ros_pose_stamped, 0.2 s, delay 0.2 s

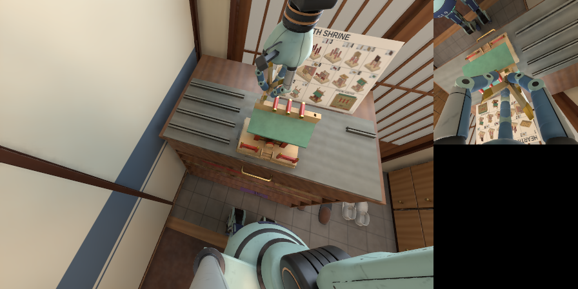R 375 183 326, -1 1 -100, 86 52 0, 18, tips 0 -23 147, 12 5 148, -13 7 148. Base. Camera 30 228 641, 40 12 -91, 30 -95 0
pose: {position: {x: 0.3751, y: 0.1833, z: 0.3264}, orientation: {x: -0.491, y: -0.871, z: -0.001, w: 0.005}}
gripper: {position: 0.0175}
thumb: {thumb_x: 0.0000, thumb_y: -0.0226, thumb_z: 0.1468}
index: {index_x: 0.0116, index_y: 0.0055, index_z: 0.1480}
middle: {middle_x: -0.0132, middle_y: 0.0066, middle_z: 0.1484}
base: {forward: 0.0000, left: 0.0000, turn_left: 0.000}

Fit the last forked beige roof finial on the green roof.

pose: {position: {x: 0.3870, y: 0.0907, z: 0.2976}, orientation: {x: -0.617, y: -0.787, z: 0.000, w: 0.002}}
gripper: {position: 0.0025}
thumb: {thumb_x: 0.0000, thumb_y: -0.0233, thumb_z: 0.1469}
index: {index_x: 0.0078, index_y: 0.0049, index_z: 0.1466}
middle: {middle_x: -0.0094, middle_y: 0.0058, middle_z: 0.1469}
base: {forward: 0.0000, left: 0.0002, turn_left: 0.000}
